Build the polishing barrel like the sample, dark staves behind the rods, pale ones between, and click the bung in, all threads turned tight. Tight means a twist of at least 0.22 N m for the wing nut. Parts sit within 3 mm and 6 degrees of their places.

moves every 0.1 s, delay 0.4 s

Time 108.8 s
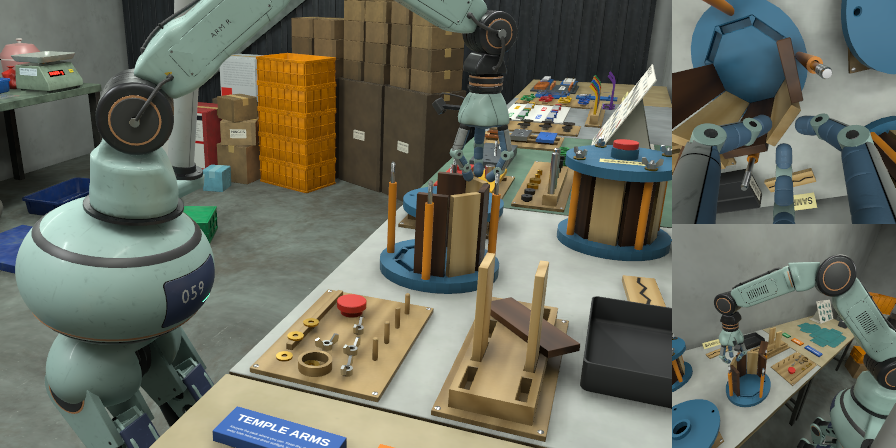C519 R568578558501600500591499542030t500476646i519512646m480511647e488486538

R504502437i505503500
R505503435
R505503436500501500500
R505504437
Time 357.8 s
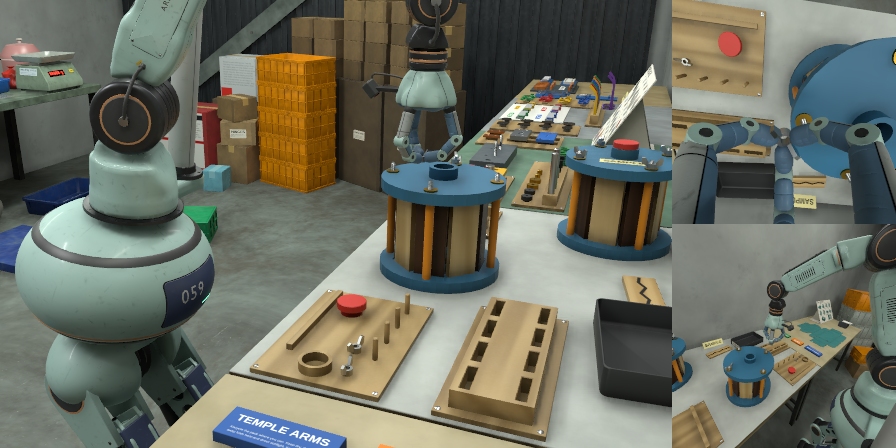C519 R538567526500600500558500581010t500486632i512508632m491505631e460466524

R501518502500496500500m505498498
R500513500
hold
hold
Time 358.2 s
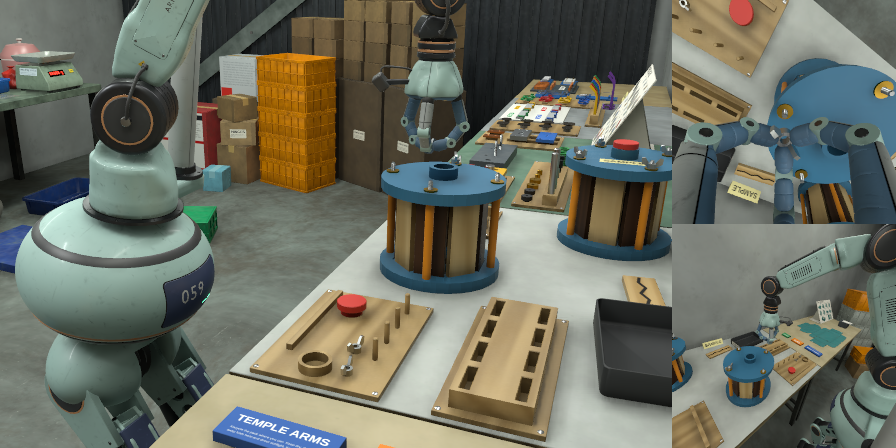C519 R540567529500600499532501595010t500486632i512508632m491505631e462467525

hold
R501503500504500502500
R503506499507500505500
R504508499509500506500
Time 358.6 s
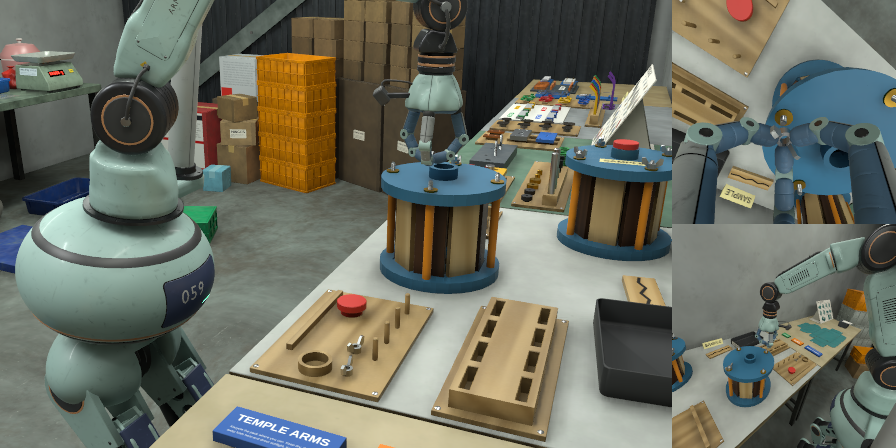C519 R541571529500600499530501595010t500486632i512508632m491505632e464468525

R503508500508500505500
R501510500505500503500
R501512500
R500511500
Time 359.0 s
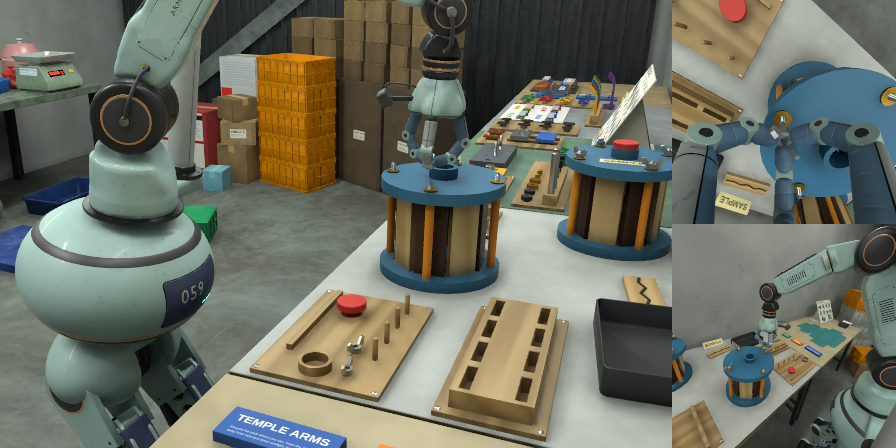C519 R541573529495600506530496595010t500486632i512508632m491505632e467469524

R500509500
R500507500
R500506500t500507495i492492493m504499497
R500506500
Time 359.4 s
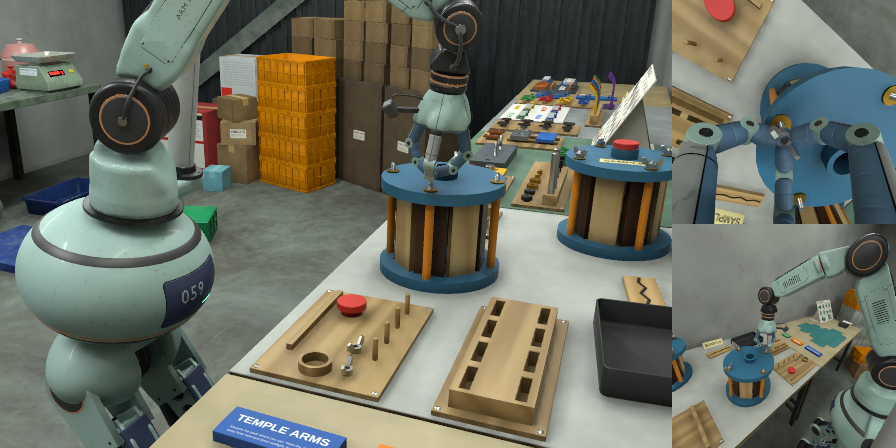C519 R542578530492599512531491595010t500486632i512508632m491505632e472473522

R500505500
R500503500
hold
hold
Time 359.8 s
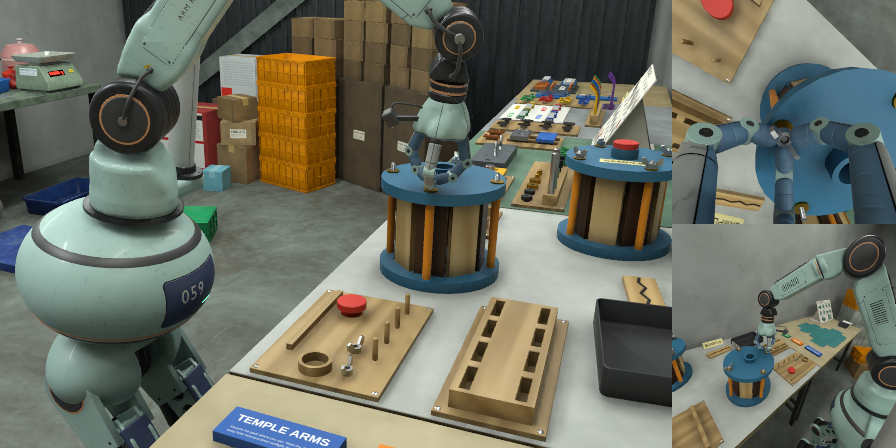C519 R542581530492599512531491595010t500486632i512508632m491506631e473473522

R499502499500523500500t500508495i491491493m505497498
R499502499499545500500
R499502499498554500500
R498502500497556500500m505497497
R498501500496556500500
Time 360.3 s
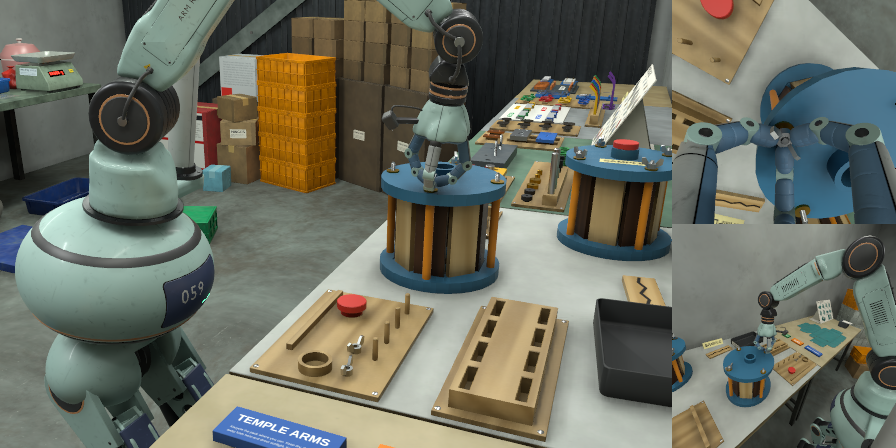C519 R542581529492599512534491593011t500486631i513508632m491506631e473473522

R498502501496555501500
R498502501496555502500
R498501502497557503500
R499501502497556504500
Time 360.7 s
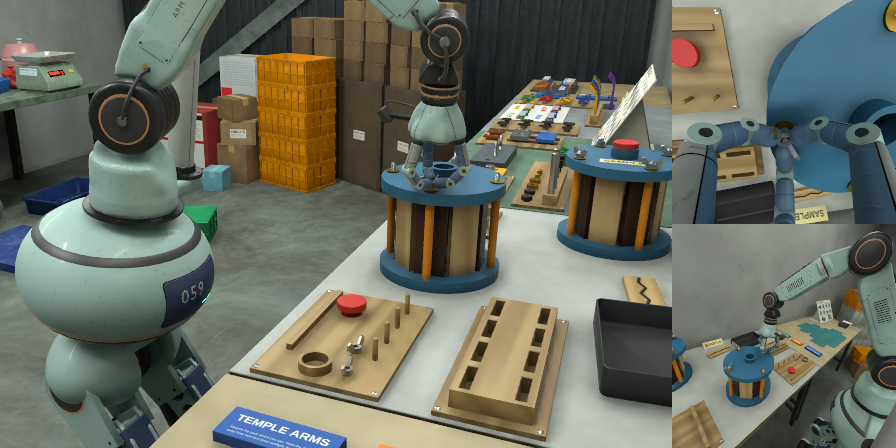C519 R542581529503599512591493541011t500486631i513507632m491506632e468470522

R499501502498555504500
R500502503499556504500
R500502503499556504500
R501501502499555502500
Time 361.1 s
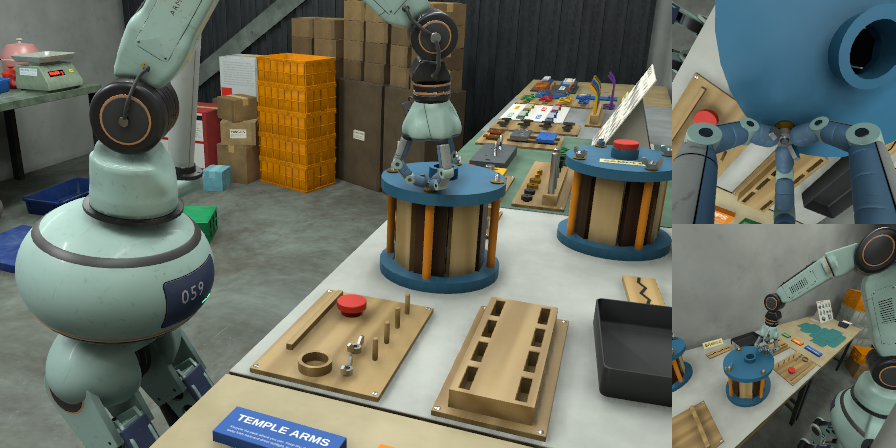C519 R541581529506600504596496471011t500486631i513508632m491506632e467469523

R501501502499555501500
R501501502500556500500
R502501501500556500500
R502501501500556500500
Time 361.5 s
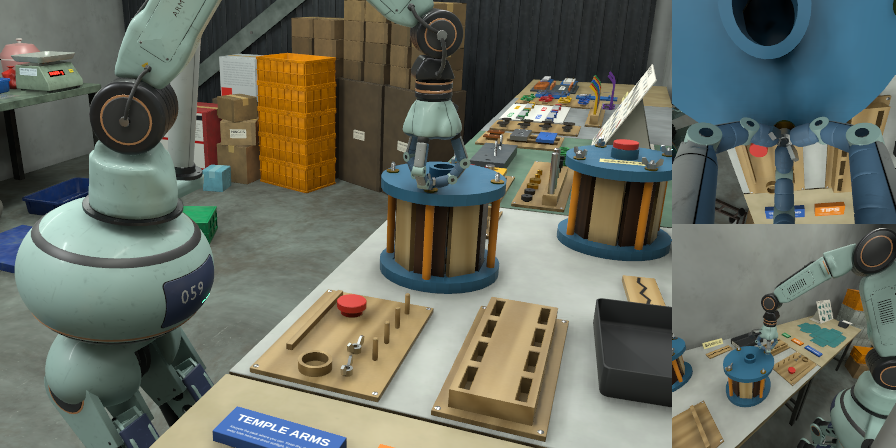C519 R541581529501600500545500411011t500486631i513508632m491506632e468470524

R502501501500555500500t500506496i493493495m504498498
R502501500500556500500t500502498i497498498m502499499
R502501499500553500500t500499500i501500500m499500500
R502501499500534500500t500497500i503501500m497502500
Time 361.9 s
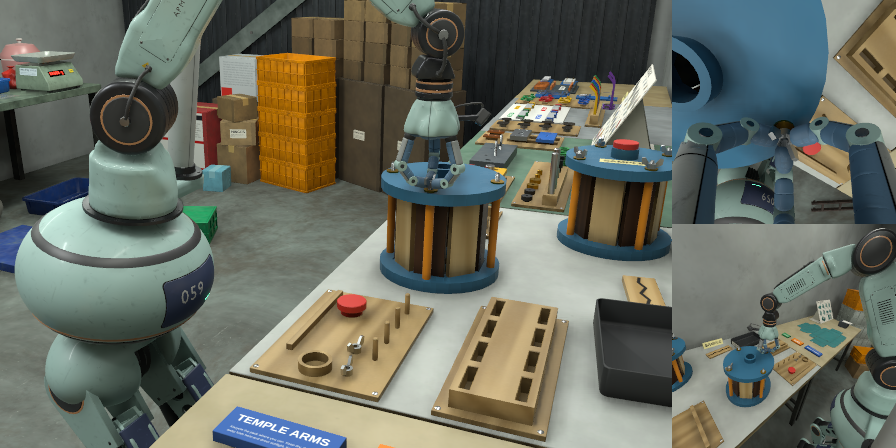C519 R541581529501600500466500406011t500486632i513508632m491505632e469470525

Rt500495500i505502500m496503500
Rt500488501i511505500m488508500
Rt500487501i508504501m488507500
Rt500489501i505503501m492504501
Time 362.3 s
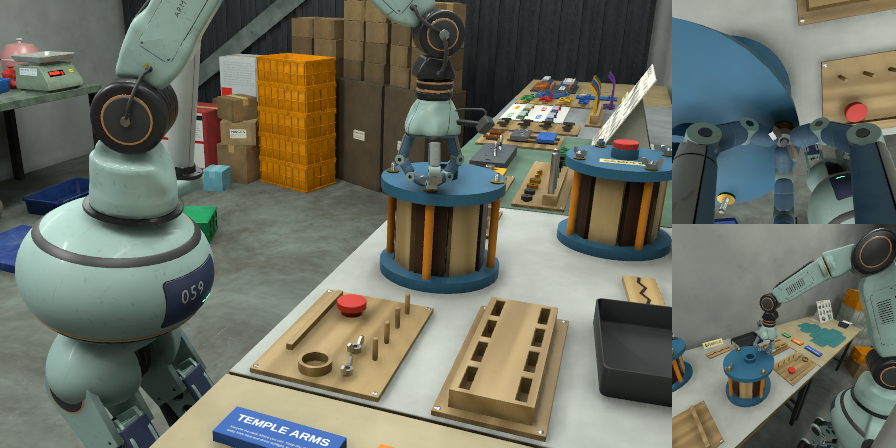C519 R541582530500600500407500464013t500485632i513508632m489506632e469471525

Rt500498501i501501501m498501501
Rt500503500
hold
R500500500500498500500
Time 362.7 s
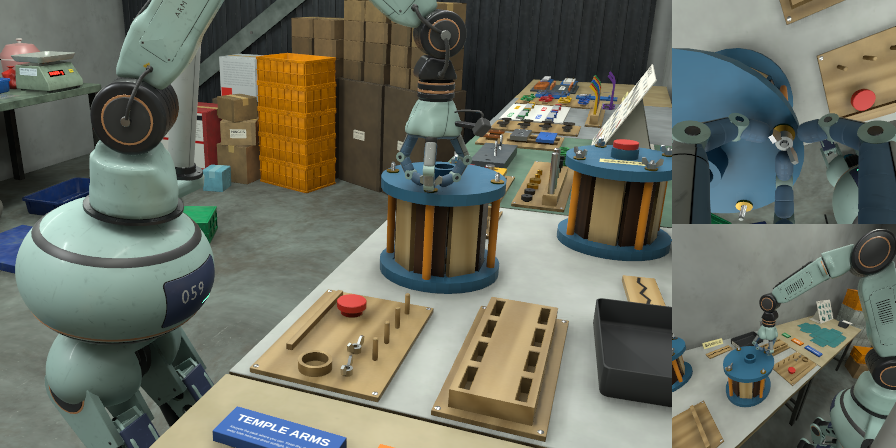C519 R541582529500600500405500468036t500473632i522513632m479513632e469471525

R500500500500480501500t500501500
R500499500500458501500
R500498500500447500500
R500498500501445500500
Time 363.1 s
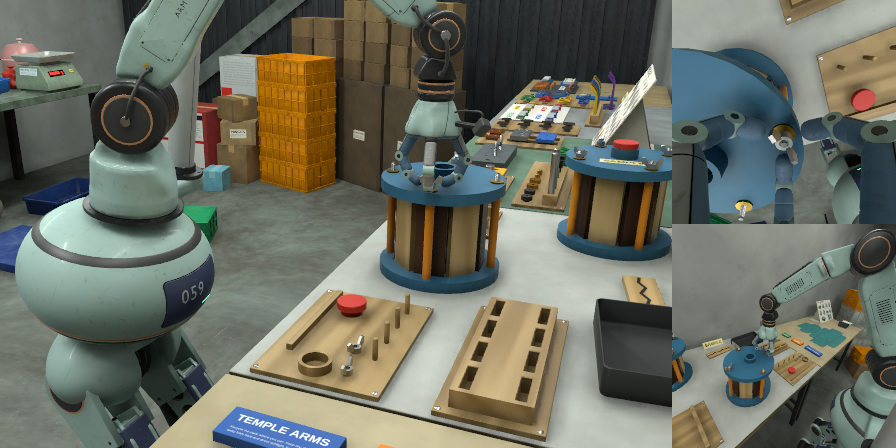C519 R541582529500600500405500468036t500473633i522513633m478513633e469471525

R500499500501445500500
R500500500501445500500
R500500500500445500500
R500500500500445500500
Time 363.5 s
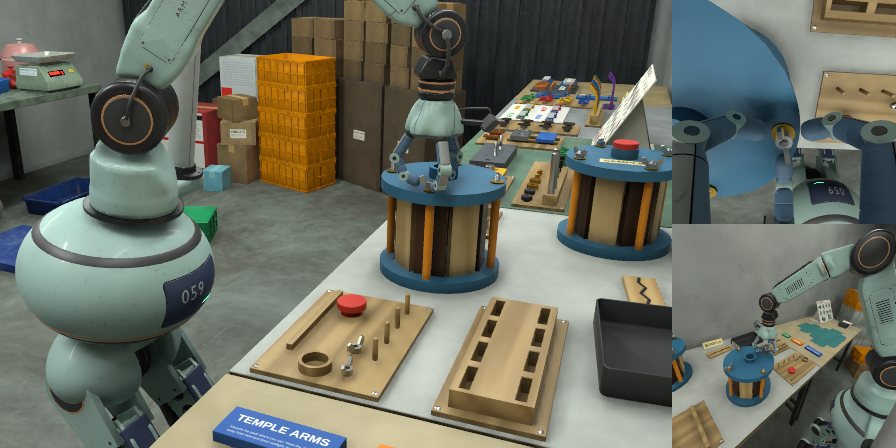C519 R541581529500600499440499420036t500474633i522513633m478513633e469471525

R500500500501445500500
R500500500501445501500
R500500500500446500500
R500500500500444500500
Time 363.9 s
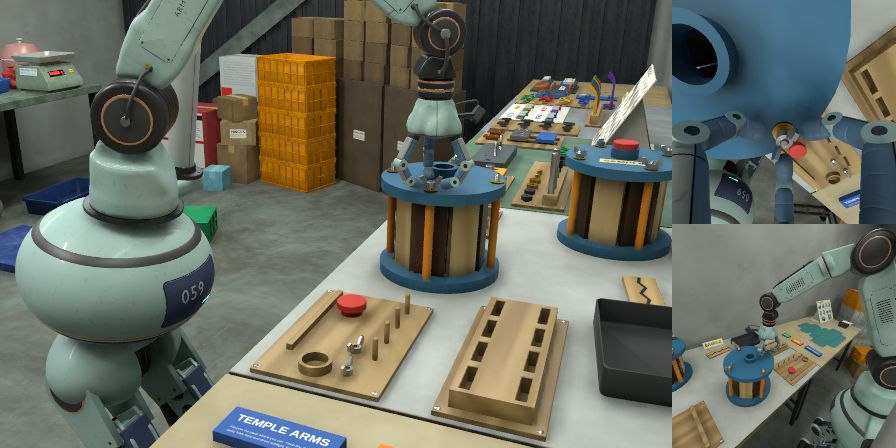C519 R541581529500600500508500400036t500474633i522513633m478513633e469470525

R499500500500445500500
R500500500501445500500
R500500500501446501500
R500500500500446501500
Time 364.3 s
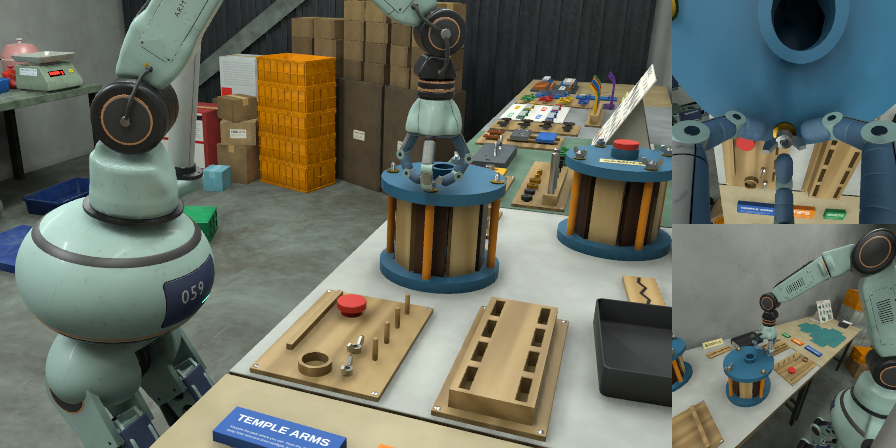C519 R541581529501600500584499446036t500474633i522513633m478513633e469470525

R500500500500445500500
R500500500500444500500
R500500500500445500500
R500500500501444500500
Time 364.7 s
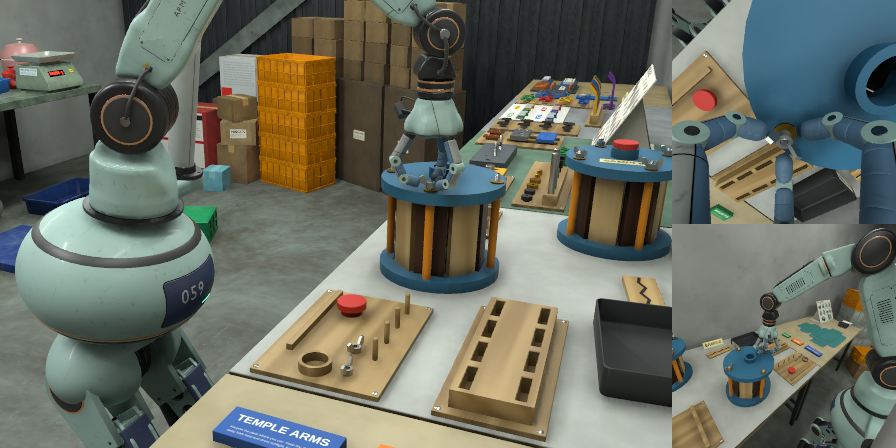C519 R541581529500600501597500525036t500474633i522513633m478513633e469471525

R500500500501445500500
R500500500500446500500
R500500500500446500500
R500500500500445500500t500505500i496497500m505497500
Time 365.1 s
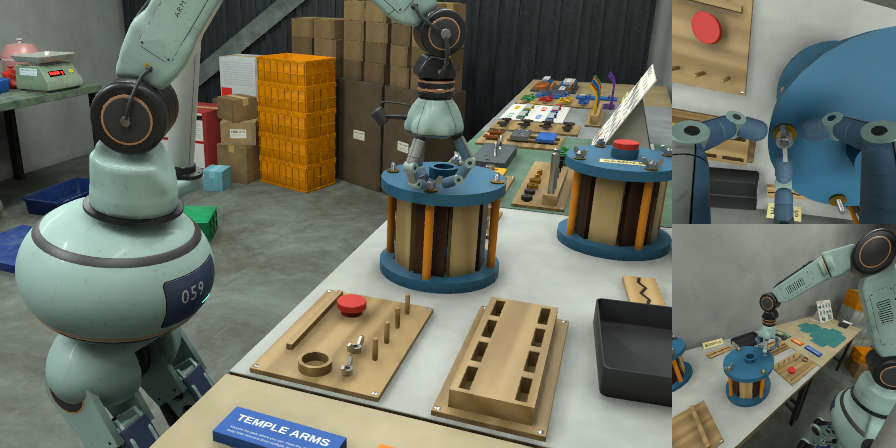C519 R541581529500600500556500583036t500474633i522513633m477513633e469471525

R500500500500445500500
R500500500500447500500i495497500m505497500
R500500500500465500500t500503500i500500499m505497499
Rt500503500
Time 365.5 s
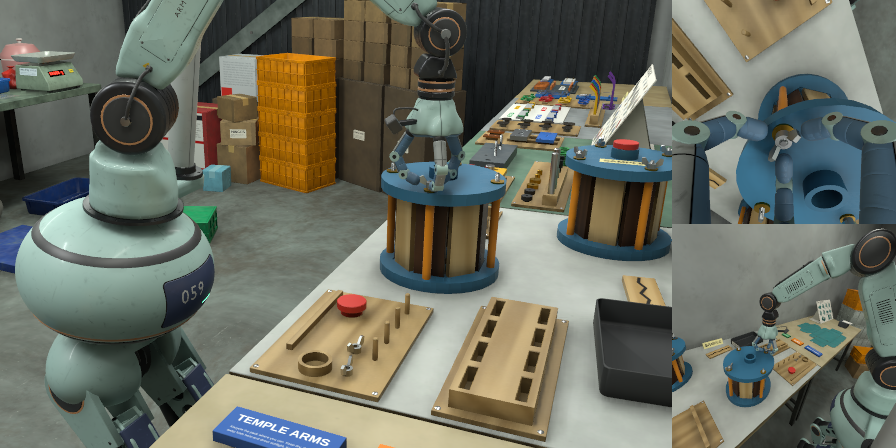C519 R541581529500600500468500595035t500474633i522513633m478513633e469471525

R500500500500498500500t500503500
Rt500499500i499499500m501500500
Rt500501498i495497498m503498498
R500500500500503500500t500504497i491495496m507496496
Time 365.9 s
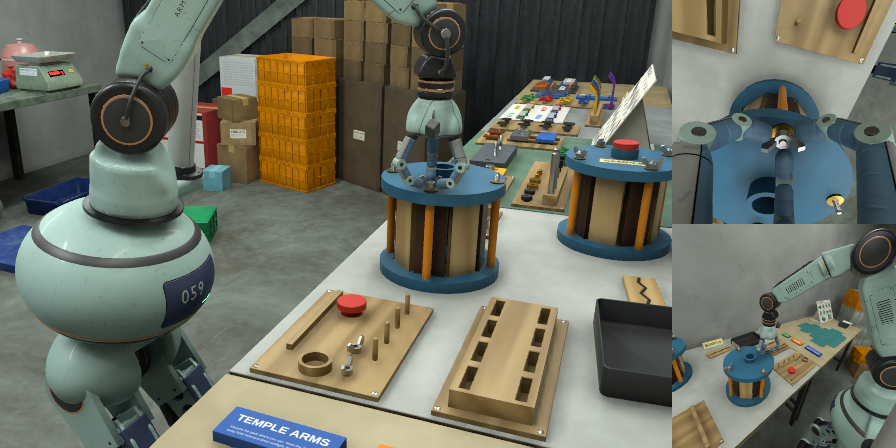C519 R541581529500600500419500559024t500480633i519511633m484509633e469471525

R500500500500523500500t500508495i489494493m510494493
R500500500500546500500t500506497i491495495
R501500500500557500500t500505498i491497496m509494494
R501500500500560500500m510494494
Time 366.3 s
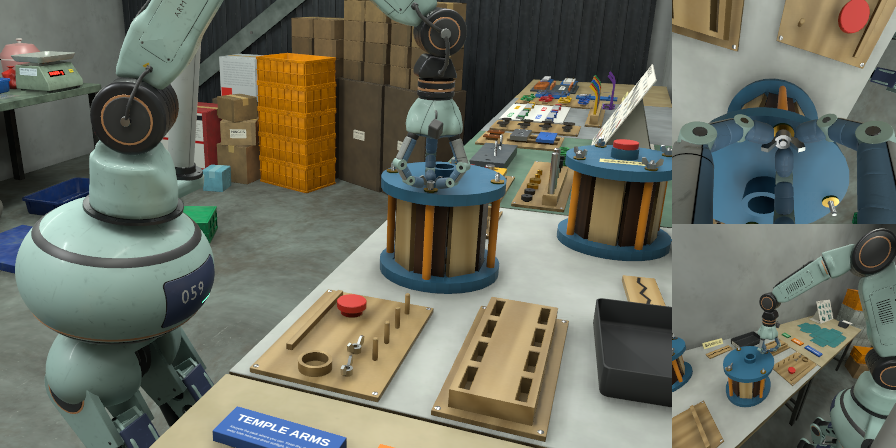C519 R541581529500600500420500560018t500482631i516509631m488507631e469471525

R500500500499560500500i490498495m510493494
R500500500499561500500
R500500499500560500500t500503499i492499496m508494495
R500500499500560500500t500502499i493500496m507495495
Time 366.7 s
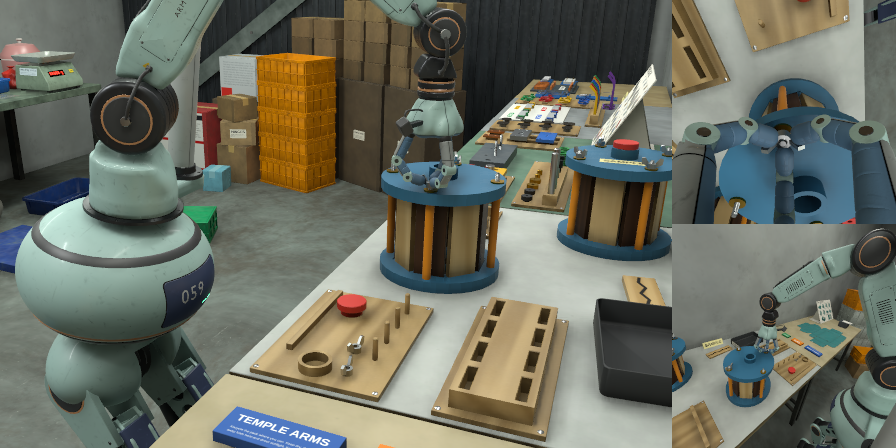C519 R541581529500600500472500596014t500485630i515507631m489507631e469471525

R500500499500561500500t500501500i494501497m506495496
R500500499500561500500t500499500i495501498m504496497
R500500499500560500500i496502498
R499500499500561500500t500499501m503497498
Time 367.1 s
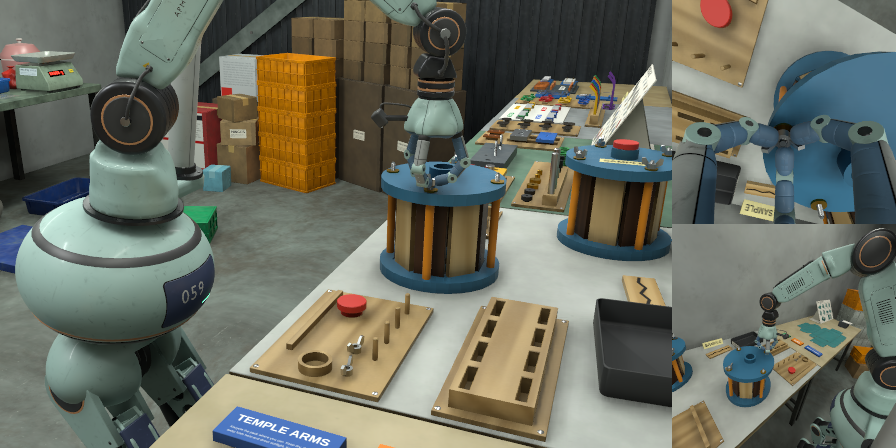C519 R541581530500600500557500582014t500486631i515507631m489508632e469470525

R499500499500560500500m503497498
R499500500500559500500t500501500i495501498m505496497
R499500500500560500500m505496496
R499500500500561500500t500502499i494500497m506495496
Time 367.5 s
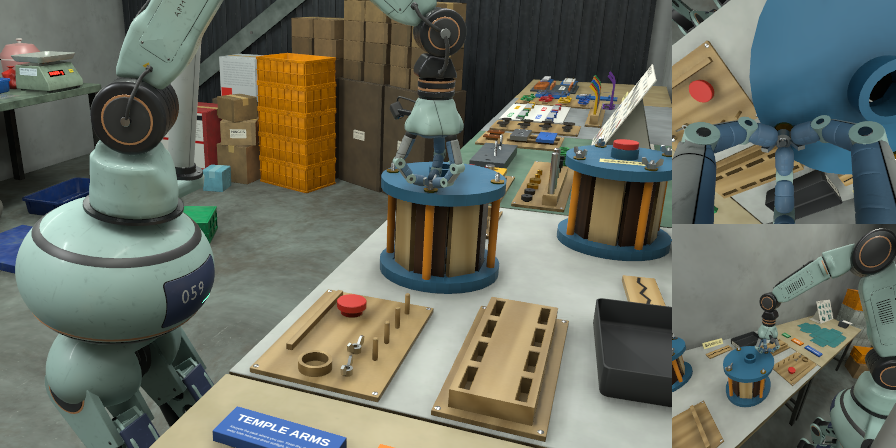C519 R541581529501600500600499494015t500484631i515508631m488507632e469470525

R499500500499560500500i494500498m505495497
R499500500499560500500
R499500500500560500500t500501500i495501498
R499500500500561500500i496501498m504496497
